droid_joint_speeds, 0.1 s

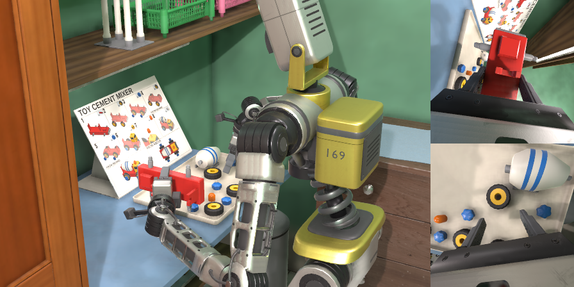R joints 20 64 -35 115 -123 69 16, 423 -293 51, 34 14 -93, 38 -92 0, 74. L joints -9 27 -9 116 -77 42 15, 403 87 149, 50 -87 0, 0 0 100, 70. Torso joints 392. Base. Camera -505 1361 913, 47 -79 -38, -86 -50 -1

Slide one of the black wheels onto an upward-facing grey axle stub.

[0.15, -0.33, -0.05, -0.07, -0.42, 0.27, 0.59, 0.33, 0.00, 0.00, 0.00, 0.00, 0.00, 0.00, 0.00, 0.46, 0.000, 0.000, 0.000, 0.00]
